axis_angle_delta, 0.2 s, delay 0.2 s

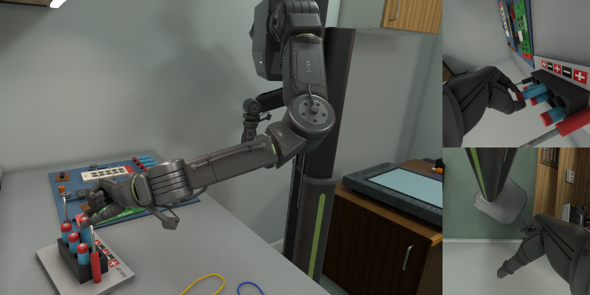R 86 -249 864, -5 -60 -80, 10 79 -60, 81, tips 13 -10 103, 18 89 104, 3 90 105, -11 90 102, -24 88 86. L 524 496 963, 80 31 -52, -36 93 0, 6, tips 13 -26 104, 13 -52 106, 5 -37 55, -8 -36 50, -18 -34 44. Base. Camera 298 1018 1285, -6 -95 -31, -100 5 3

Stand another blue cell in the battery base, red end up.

right position: 0.0 0.0 0.0; thumb: 0.0 0.0 0.0
left position: 0.0 0.0 -0.8; rotation: 0.80 0.36 0.48 0.1; gripper: 0.0; thumb: 0.0 -0.5 -0.1; index: 0.1 0.6 -0.1; middle: 0.0 0.0 0.1; ring: 0.0 0.0 0.0; little: 0.0 0.0 0.1
base: 0.0 0.0 0.0
